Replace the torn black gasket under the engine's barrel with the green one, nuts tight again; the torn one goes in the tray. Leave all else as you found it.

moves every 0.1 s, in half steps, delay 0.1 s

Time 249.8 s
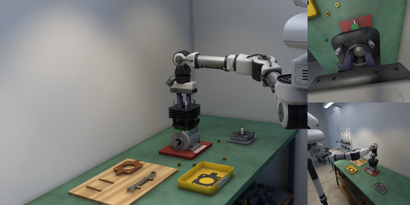C514 R528624690502600501416501554031e602571640

R502504498
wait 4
R504500498500500500490
R504500498500500500490
R502500498500500500490
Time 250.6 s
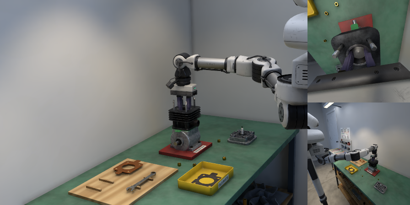C514 R528625690502600501416501554031e602571640

hold
hold
R502502500500500500497
R500500500
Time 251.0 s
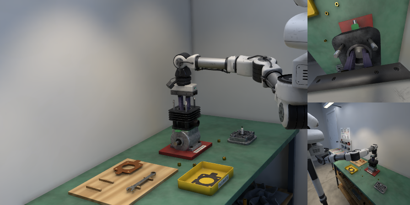C514 R528625690502600501416501554021e603571640

R500470500
R500428500
R500396500
R496386496500500500519
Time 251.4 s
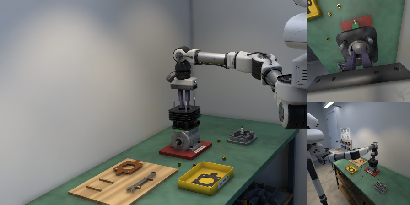C514 R528612690502600501416501554018e601565639

R468414477
R434456453
R408486435498500500500
R400498430
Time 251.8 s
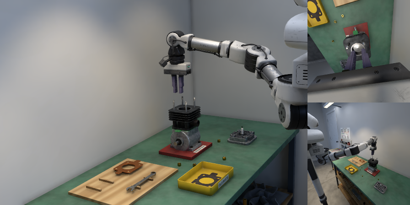C514 R516600681501600501416501554031e591560636

R398500428
R396500429
R400506430
R408516435
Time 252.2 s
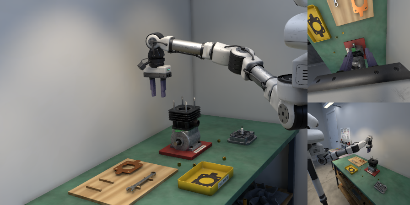C514 R494600666502600500416501554037e574560631

R421530444
R432544454
R447562464
R459576471
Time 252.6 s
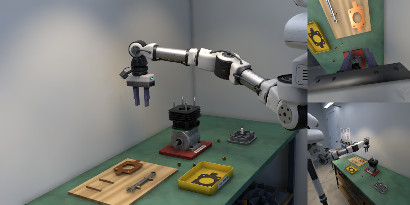C514 R479609656502600501416501554037e563565627

R474592482
R483606489498500502500
R492618497
R498624500
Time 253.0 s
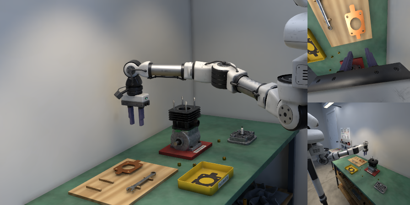C514 R475631654501600500416501554037e561575629

R500618500
R500608500
R500570500
R502528500
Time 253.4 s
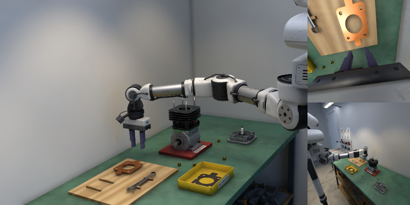C514 R475653653501600500416501554037e562586630

hold
R500498500
hold
R500516500
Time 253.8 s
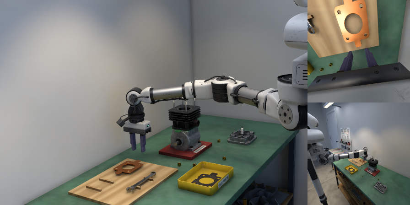C514 R475653653501600500416501554037e562586630

R502534502500502500500
R502544502
R500542500
R500534500
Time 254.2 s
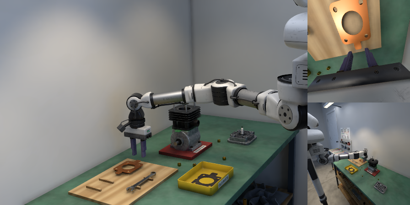C514 R476661654501600500416501555037e561590630

R500528500
R500520500
R500512500
R500506500
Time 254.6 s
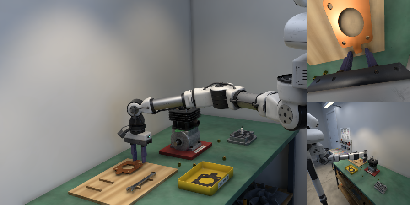C514 R476666654501600500416501555037e561593629

hold
hold
R500500500500500500473
hold
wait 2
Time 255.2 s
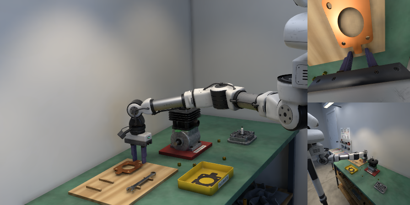C514 R476666654501600500416501555029e561593629

hold
hold
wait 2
R500490500
R500474500
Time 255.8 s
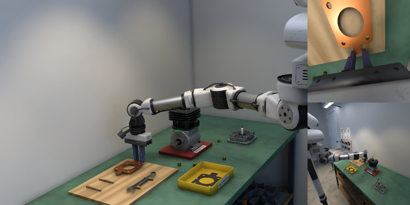C514 R476665654501600500416501555020e561592629

R500436500
R502398500
R508382505
R519386516
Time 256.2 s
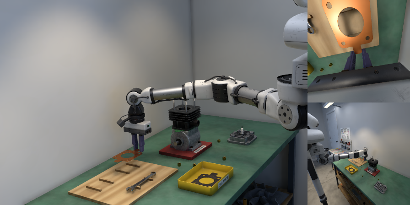C514 R476647654501600500416500555020e563583630

R537396529
R550404542
R561410551
R563412555
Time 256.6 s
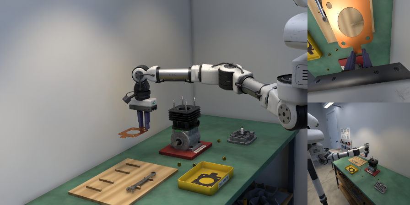C514 R486626662500600500416500555020e571573633

R565414555
R567416557
R571426558
R573436562500498500500
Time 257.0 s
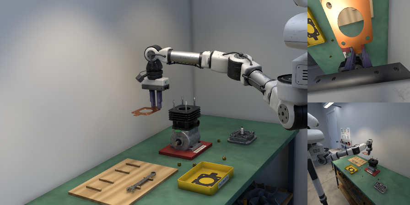C514 R500609674501600500416501555020e580564634

R578452568
R584468571
R589484575
R591492577
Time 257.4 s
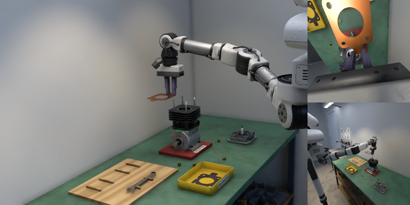C514 R518601689500600500416501554020e588562636

R593498578
R589504577502500500500
R565520557
R539532533
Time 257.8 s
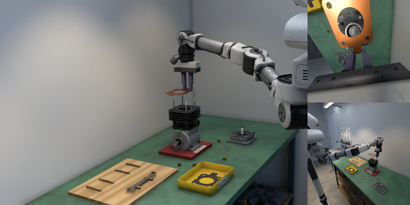C514 R536603704500600500416500554020e594563637

R515530515
R506518505
R500506500
hold
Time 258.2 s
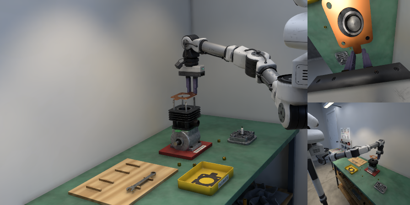C514 R538607706501600500416500554020e596565638

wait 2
R500506500
R500512500498498500500
R500514502
R500514500
